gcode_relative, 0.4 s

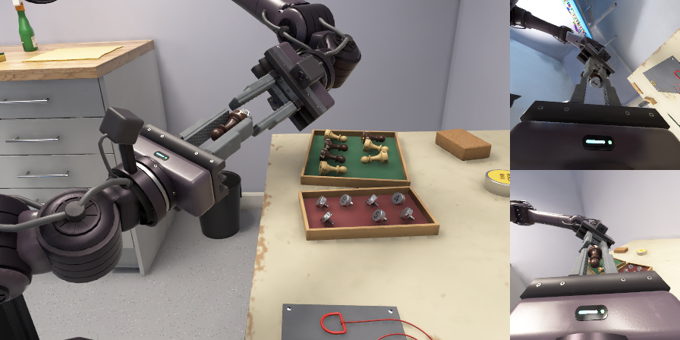R 446 285 192, -11 97 21, 97 15 -18, 26. L 442 319 197, 12 -98 -14, 65 18 -74, 31. Camera 803 -10 350, -67 61 -43, 69 72 -5

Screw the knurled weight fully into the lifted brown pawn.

T1 G91 G1 X-0.4 Y0.3 Z0.1 A12.2 B-48.3 C-13.2 S0.0
T2 G91 G1 X0.0 Y0.0 Z-0.3 A-3.9 B49.3 C5.6 S12.6
